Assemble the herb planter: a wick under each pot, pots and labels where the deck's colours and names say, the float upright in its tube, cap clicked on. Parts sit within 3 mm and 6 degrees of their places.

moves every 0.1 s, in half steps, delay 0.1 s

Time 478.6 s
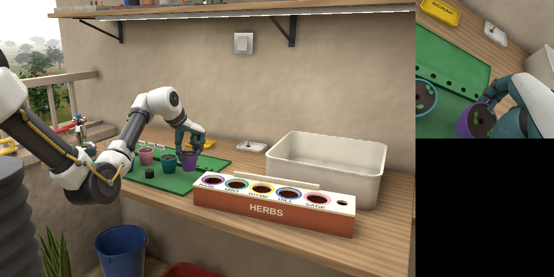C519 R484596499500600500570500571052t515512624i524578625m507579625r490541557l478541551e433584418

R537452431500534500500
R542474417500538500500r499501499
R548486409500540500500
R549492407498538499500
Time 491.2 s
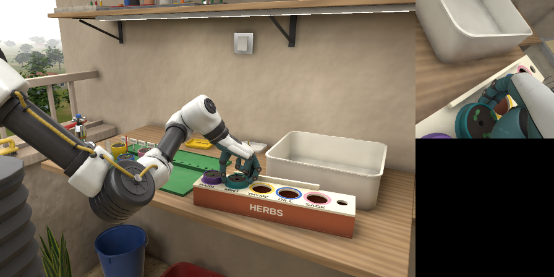C519 R520601458500600499600500504054t515508624i524577626m507578626r490543556l478542551e457574388

Ri500509500m500509500r500496504l501497503
Rt500501500m500505500r500499505l500498504
Ri500501500r500499503l501499506
Rr500501505l501499505
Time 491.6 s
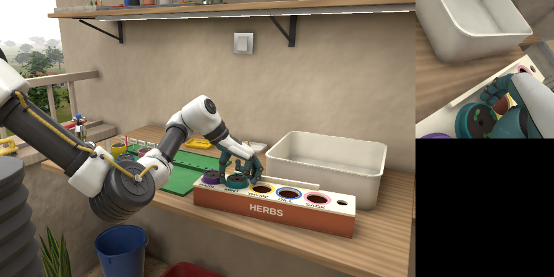C519 R521601458500600499600500504069t515503624i524587626m507587626r490541559l478540553e457574388

hold
Rt500501500l500500502
Rr500500502
Rl500500501
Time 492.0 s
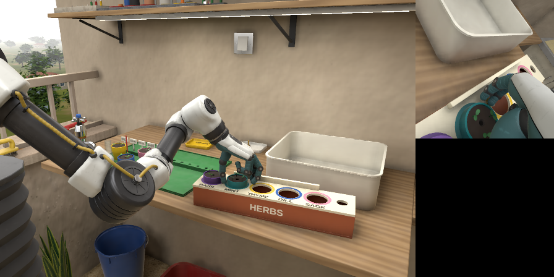C519 R520601458500600499600500504065t515506624i524587626m507587626r490541564l479539559e457574388

R497492500r500499501
R497474500r500499501
R495456504
R480450515500494500500
R460456533500486500500
